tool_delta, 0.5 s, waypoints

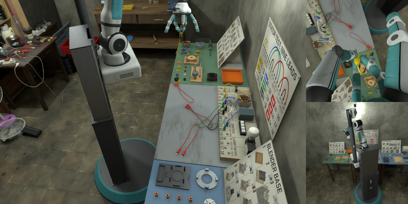R 125 562 1269, -6 94 -33, -9 32 94, 7, tips 0 -11 142, 91 -30 145, 8 9 144, -8 9 144, -89 -29 145. Base. Camera 1017, -5 66 75, 100 7 0

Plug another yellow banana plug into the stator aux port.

R516444489488513561493t500516489i500500500m487487488r512486488 B500500500
